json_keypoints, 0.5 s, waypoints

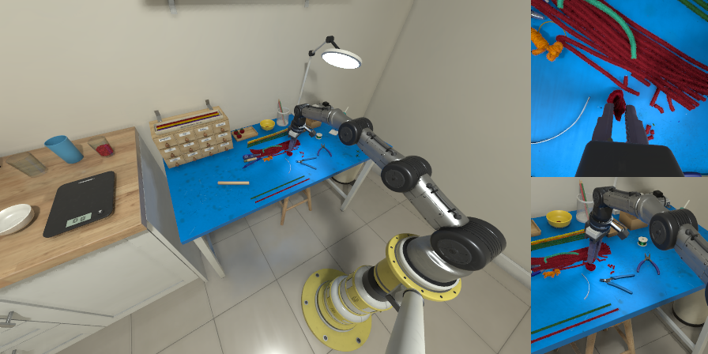R 688 -29 789, 16 1 -99, 42 -91 6, 14. Camera 70 463 1405, 59 -32 -74, -47 -88 0
{"arm": {"points": [667.9, -30.1, 907.4, 680.4, -13.3, 788.0, 694.6, -44.2, 790.0]}}

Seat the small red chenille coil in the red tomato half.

{"arm": {"points": [670.1, -29.4, 894.2, 683.3, -14.1, 774.9, 696.2, -41.9, 776.7]}}
